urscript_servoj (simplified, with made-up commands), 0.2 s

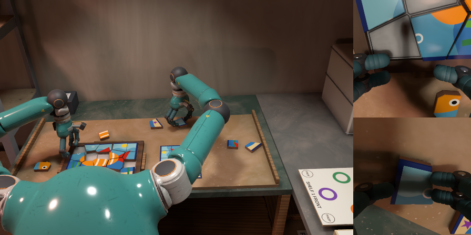R joints 121 67 -78 65 -83 92 84, 659 -310 33, 1 1 -100, -52 85 0, 40, tips 0 -29 130, 12 28 130, -12 29 130. L joints 113 63 -57 108 -84 103 -119, 500 142 51, -1 0 -100, -98 18 1, 48, tips 0 33 130, 12 -32 132, -12 -33 132. Torso joints 264. Base. Camera -623 -215 900, 84 -5 -55, -9 -100 -4
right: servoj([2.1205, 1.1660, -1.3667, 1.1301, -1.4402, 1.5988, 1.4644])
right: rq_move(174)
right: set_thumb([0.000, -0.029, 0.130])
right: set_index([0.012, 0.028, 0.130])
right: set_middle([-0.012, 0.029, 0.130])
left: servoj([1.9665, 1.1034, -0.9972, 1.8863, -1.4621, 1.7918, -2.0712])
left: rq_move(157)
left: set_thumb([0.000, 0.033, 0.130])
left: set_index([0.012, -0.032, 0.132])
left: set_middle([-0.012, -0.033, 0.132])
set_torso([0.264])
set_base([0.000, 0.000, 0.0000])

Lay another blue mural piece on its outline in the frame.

right: servoj([2.1434, 1.1660, -1.3603, 1.1269, -1.4370, 1.6264, 1.4504])
right: rq_move(203)
right: set_thumb([0.000, -0.017, 0.125])
right: set_index([0.012, 0.020, 0.127])
right: set_middle([-0.012, 0.020, 0.127])
left: servoj([1.9755, 1.0801, -1.0089, 1.7570, -1.5024, 1.7929, -2.0684])
left: rq_move(156)
left: set_thumb([0.000, 0.034, 0.131])
left: set_middle([-0.012, -0.032, 0.132])
set_base([0.000, 0.000, -0.0002])
